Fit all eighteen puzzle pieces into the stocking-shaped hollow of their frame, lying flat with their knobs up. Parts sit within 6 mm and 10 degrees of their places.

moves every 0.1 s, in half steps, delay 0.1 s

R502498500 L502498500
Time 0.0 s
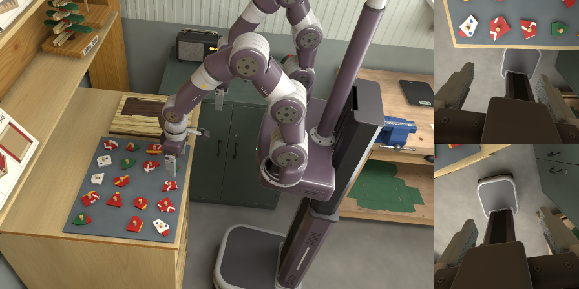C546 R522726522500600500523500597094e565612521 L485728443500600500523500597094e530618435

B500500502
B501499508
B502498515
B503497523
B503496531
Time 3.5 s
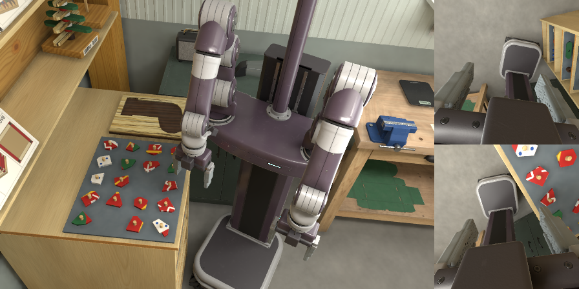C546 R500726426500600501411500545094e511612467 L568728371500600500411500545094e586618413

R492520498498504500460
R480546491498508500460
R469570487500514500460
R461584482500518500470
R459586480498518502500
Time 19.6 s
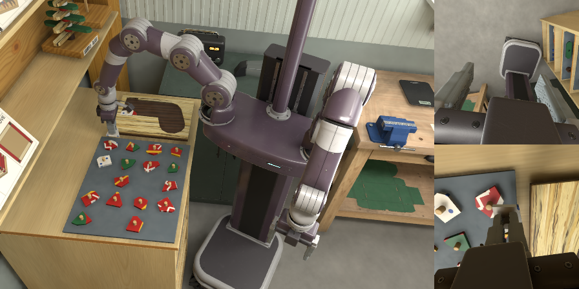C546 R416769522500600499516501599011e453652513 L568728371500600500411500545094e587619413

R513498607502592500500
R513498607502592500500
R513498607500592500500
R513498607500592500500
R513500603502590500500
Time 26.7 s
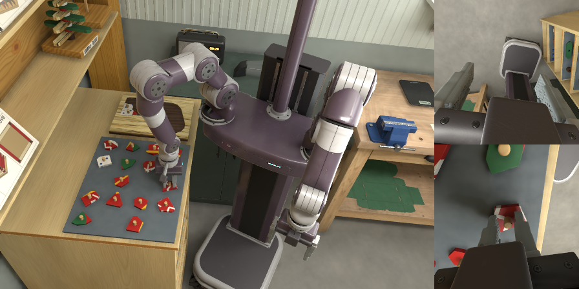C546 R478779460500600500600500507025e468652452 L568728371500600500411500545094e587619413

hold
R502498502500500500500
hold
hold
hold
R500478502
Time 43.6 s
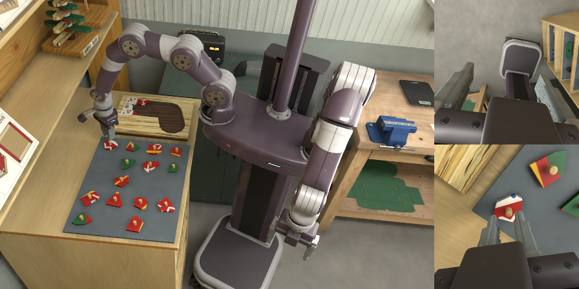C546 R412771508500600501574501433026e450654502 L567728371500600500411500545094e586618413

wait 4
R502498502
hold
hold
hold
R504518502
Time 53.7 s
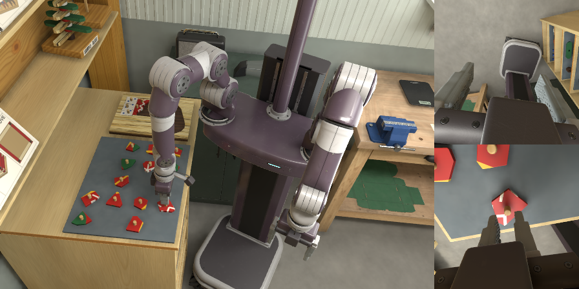C546 R477771437500600500510500599025e482643445 L568728371500600500411500545094e587618413

hold
R500520502
R500538502500498500500
R500540502
R500528502
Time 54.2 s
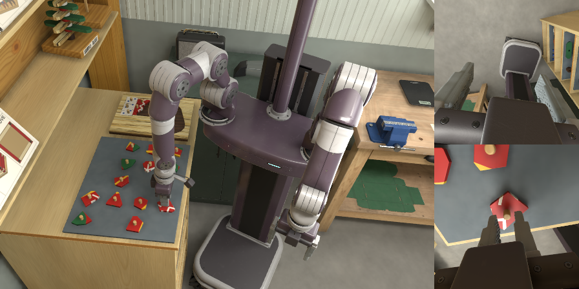C546 R477776437500600501509499600025e482650444 L568728371500600500411500545094e587618413

R500514502
hold
R502498500
hold
R502498502500500500475
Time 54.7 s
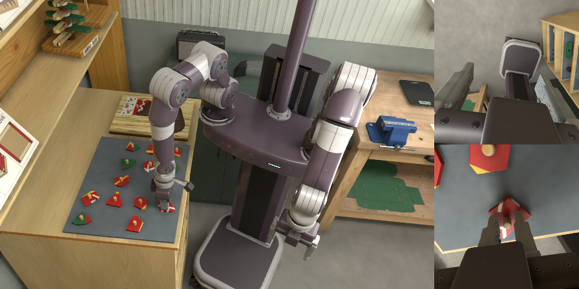C546 R477779437500600500509500600025e482652445 L568728371500600500411500545094e587618413

hold
hold
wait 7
R500498502
R500492502
R500474504
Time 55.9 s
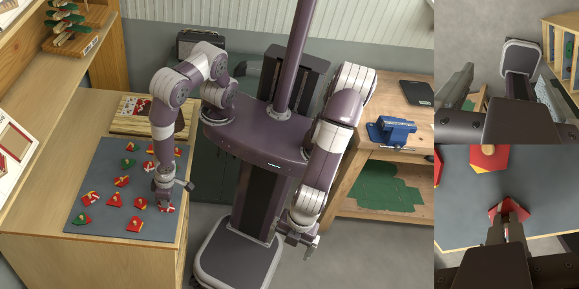C546 R477779437500600500509500600011e482651445 L568728371500600500411500545094e587618413

R500458510500504500500e503462518
R495454532500516500500e502456536
R485460561500530500500
R476476593500546500500
R468492619500558500500
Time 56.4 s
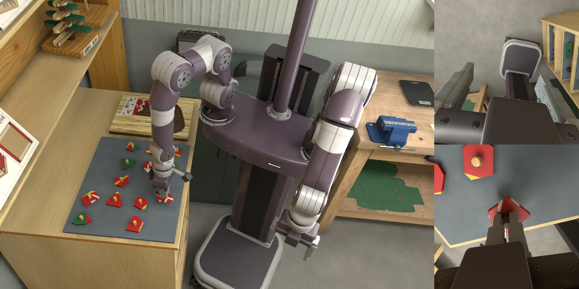C546 R474769446500600499525501597011e482641459 L568728371500600500411500545094e586618413

R468502629502564500500
R470504631502564500500
R472504629502564500500
R472504629504564500500
R472504631504564500500
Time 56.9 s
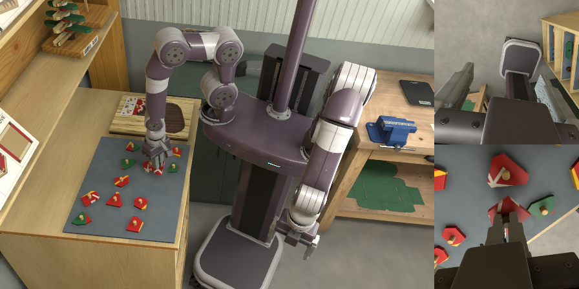C546 R464768479501600498575501566011e478642486 L568728371500600500411500545094e586618413

R472506629504564500500e434500593 Le500502500
R472506629504564500500e429500601 Le500502502
R472506629504564500500
R472506627504564500500e459506600 Le500502500
R472506627502564500500e486512591
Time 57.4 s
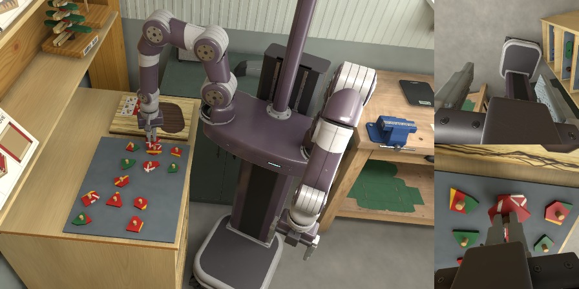C546 R454768513501600499599500512011e467642512 L568728371500600500411500545094e586619413

R470502629502564500500e504518580
R468500629502564500500e506510540 Le498494494
R468498625504562500500
R470502619502560500500
R476508595502548500500
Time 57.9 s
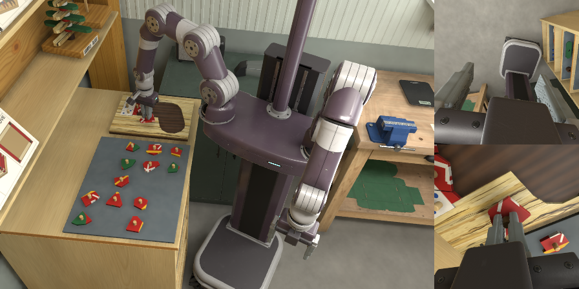C546 R445769547500600499589499454011e469649531 L568727371500600500411500545094e586618413

R481516567502534502500
R488530537502520502500
R495534518502508500500
R500522506
R500506500500502502500
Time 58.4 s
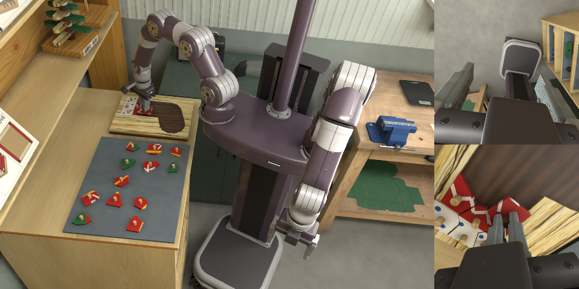C546 R441776560501600499576499435011e467657537 L568727371500600500411500545094e586618413

hold
hold
hold
hold
R500498498
hold
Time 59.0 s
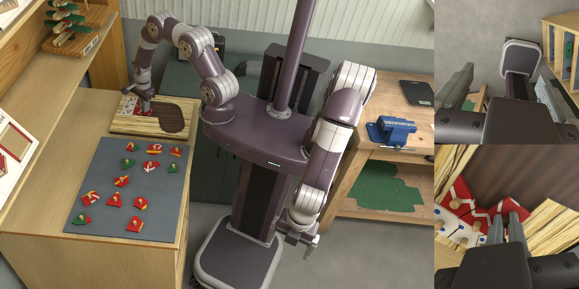C546 R441776560500600499576500435011e467657537 L568727371500600500411500545094e586618413

R502498498
R502498498
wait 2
R502500500
R502504500
R502506500502500500500
R502506500
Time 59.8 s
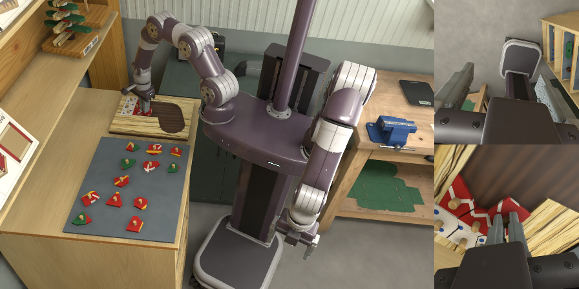C546 R441777560500600500576500435011e467658537 L568727371500600500411500545094e586618413

R500506496
R498506494
R498504496
R500502498
hold
